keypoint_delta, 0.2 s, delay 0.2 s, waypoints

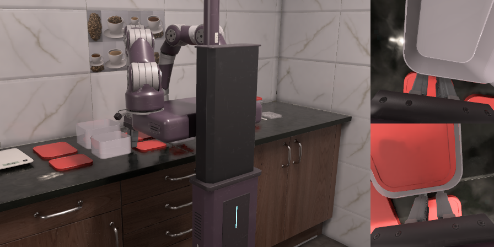R -98 533 1795, 7 100 5, 60 0 -80, 20. L -236 532 1691, -7 100 -6, -59 0 81, 20. Base. Camera 1411, 0 25 97, 100 0 0

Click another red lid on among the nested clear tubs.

R500511500500500499500500499 L500511499501499503501500503 B500501500
